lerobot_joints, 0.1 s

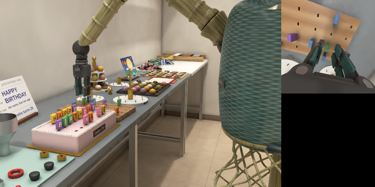R joints 134 19 -13 91 -5 -40 96, 765 -516 99, 0 0 -100, 90 -44 0, 34. Torso joints 654. Base. Camera 542 973 447, -5 -97 -23, -100 6 0
{"j1.pos": 133.8, "j2.pos": 19.1, "j3.pos": -13.5, "j4.pos": 90.9, "j5.pos": -4.6, "j6.pos": -39.9, "j7.pos": 96.4, "grip.pos": 31, "t1.pos": 653.6, "forward.pos": 0.0, "left.pos": 0.0, "turn_left.pos": 0.0}

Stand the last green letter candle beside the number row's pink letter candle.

{"j1.pos": 133.2, "j2.pos": 19.2, "j3.pos": -13.4, "j4.pos": 90.9, "j5.pos": -4.5, "j6.pos": -39.3, "j7.pos": 96.3, "grip.pos": 31, "t1.pos": 653.6, "forward.pos": 0.2, "left.pos": 0.0, "turn_left.pos": 0.0}
